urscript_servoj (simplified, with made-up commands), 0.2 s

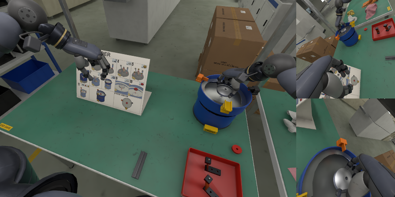R joints 76 37 -72 82 73 -60 1, 657 -145 1008, 4 -4 -100, 76 65 1, 38, tips 15 11 124, 15 82 125, 7 45 63, -10 42 56, -22 42 51. L joints 72 87 -53 116 113 -74 -25, 419 329 1134, 0 0 -100, -57 82 0, 25, tips 15 -27 124, 23 -67 125, 6 -67 125, -10 -41 66, -22 -39 60. Torso joints 729. Base. Head 20 48. Camera 124 27 1439, 63 23 -74, 34 -94 0
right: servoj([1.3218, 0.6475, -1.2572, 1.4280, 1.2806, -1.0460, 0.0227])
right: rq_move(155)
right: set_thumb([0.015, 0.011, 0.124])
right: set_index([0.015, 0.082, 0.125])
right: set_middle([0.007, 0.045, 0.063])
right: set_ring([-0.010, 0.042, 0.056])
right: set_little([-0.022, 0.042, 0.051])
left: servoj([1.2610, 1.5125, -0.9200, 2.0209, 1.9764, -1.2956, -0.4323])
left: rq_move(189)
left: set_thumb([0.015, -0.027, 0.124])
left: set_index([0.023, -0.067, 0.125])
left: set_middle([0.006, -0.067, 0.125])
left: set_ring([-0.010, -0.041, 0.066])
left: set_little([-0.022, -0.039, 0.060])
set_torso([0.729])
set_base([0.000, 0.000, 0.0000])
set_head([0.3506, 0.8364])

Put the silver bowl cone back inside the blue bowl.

right: servoj([1.3166, 0.6473, -1.2577, 1.4264, 1.2778, -1.0411, 0.0214])
right: rq_move(194)
right: set_thumb([0.016, 0.029, 0.122])
right: set_index([0.017, 0.064, 0.123])
right: set_ring([-0.011, 0.043, 0.056])
right: set_little([-0.021, 0.041, 0.052])
left: servoj([1.2610, 1.5128, -0.9199, 2.0218, 1.9764, -1.2953, -0.4318])
left: rq_move(188)
left: set_thumb([0.015, -0.026, 0.124])
left: set_little([-0.022, -0.040, 0.059])
